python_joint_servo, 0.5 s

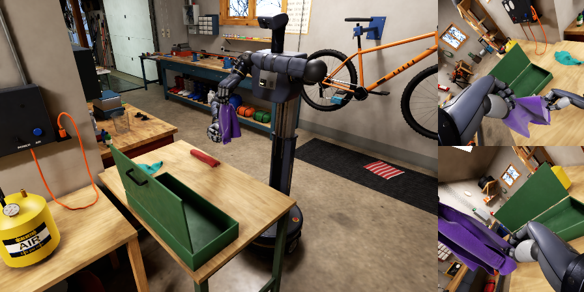R joints 20 31 -52 106 -21 -13 143, 525 23 330, 20 98 -9, 98 -20 0, 0, tips 15 41 125, 22 51 126, 4 50 126, -13 47 122, -28 49 109. L joints 108 36 -90 114 71 -76 67, 522 59 523, 5 -2 -100, -96 26 -6, 0, tips 16 -47 121, 22 -59 125, 4 -56 124, -13 -53 122, -28 -55 109. Torso joints 901. Base. Camera 1371 953 926, -59 -66 -46, -74 68 -2
right.servo_j([0.353, 0.549, -0.901, 1.842, -0.365, -0.220, 2.492])
right.gripper.move(0.000)
right.move_thumb(0.015, 0.041, 0.125)
right.move_index(0.022, 0.051, 0.126)
right.move_middle(0.004, 0.050, 0.126)
right.move_ring(-0.013, 0.047, 0.122)
right.move_little(-0.028, 0.049, 0.109)
left.servo_j([1.881, 0.629, -1.569, 1.995, 1.236, -1.331, 1.175])
left.gripper.move(0.000)
left.move_thumb(0.016, -0.047, 0.121)
left.move_index(0.022, -0.059, 0.125)
left.move_middle(0.004, -0.056, 0.124)
left.move_ring(-0.013, -0.053, 0.122)
left.move_little(-0.028, -0.055, 0.109)
torso.move(0.901)
base.move(0.000, 0.000, 0.000)

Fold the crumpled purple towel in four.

right.servo_j([0.338, 0.537, -0.890, 1.821, -0.382, -0.199, 2.493])
right.move_thumb(0.019, 0.075, 0.108)
right.move_index(0.019, 0.032, 0.117)
right.move_middle(0.005, 0.041, 0.121)
right.move_ring(-0.013, 0.048, 0.122)
left.servo_j([1.869, 0.630, -1.579, 1.999, 1.219, -1.321, 1.182])
left.move_thumb(0.019, -0.066, 0.111)
left.move_index(0.020, -0.043, 0.119)
left.move_middle(0.004, -0.050, 0.122)
left.move_ring(-0.013, -0.052, 0.122)
torso.move(0.937)
